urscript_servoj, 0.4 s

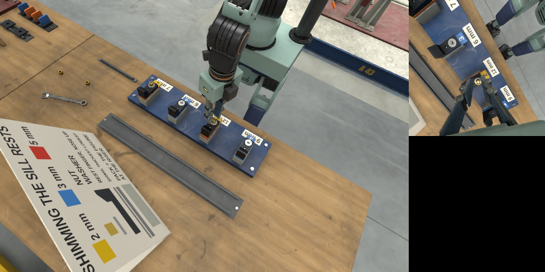R joints -18 13 -12 127 5 40 110, 395 45 114, 1 0 -100, -95 30 -1, 24. Torso joints 382. Base. Camera 752 194 689, -43 -20 -88, -55 83 8
servoj([-0.3178, 0.2305, -0.2165, 2.2155, 0.0816, 0.6958, 1.9181])
rq_move(210)
set_torso([0.382])
set_base([0.000, 0.000, 0.0000])

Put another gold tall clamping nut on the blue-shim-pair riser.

servoj([-0.0703, 0.2303, -0.2189, 2.1324, 0.0826, 0.7819, 1.2162])
